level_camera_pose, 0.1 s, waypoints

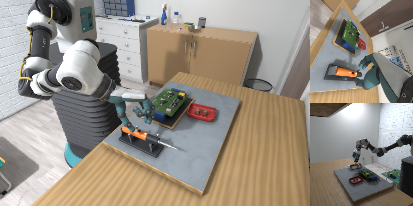R -49 366 417, 28 93 -25, 79 -8 60, 37, tips 15 21 124, 23 73 125, 6 73 125, -10 40 66, -21 39 60. Base. Camera 475, -1 58 82, 100 1 0
R488592354528593475579492560037t500500500i500500500m500500500r500500500l500500500 B500500500

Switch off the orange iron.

R488591354514597479597491521037m499500500
